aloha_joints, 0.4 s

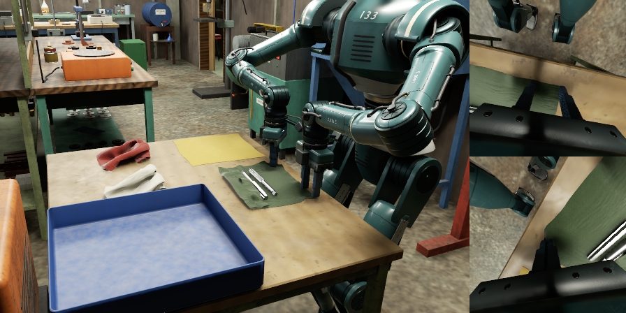R joints 57 39 -97 126 52 -83 -45, 271 -114 13, 0 0 -100, 70 71 0, 2. L joints 61 35 -102 125 53 -82 -85, 271 93 18, 2 0 -100, 1 100 0, 44. Torso joints 434. Base. Camera 873 958 518, -37 -85 -37, -92 40 2
[1.072, 0.603, -1.778, 2.189, 0.931, -1.434, -1.477, 0.40, 0.992, 0.687, -1.700, 2.198, 0.916, -1.456, -0.784, 0.02, 0.434, 0.000, 0.000, 0.000]

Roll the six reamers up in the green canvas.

[1.067, 0.602, -1.782, 2.181, 0.924, -1.428, -1.480, 0.40, 0.988, 0.686, -1.704, 2.192, 0.913, -1.451, -0.786, 0.04, 0.434, 0.000, 0.000, 0.000]
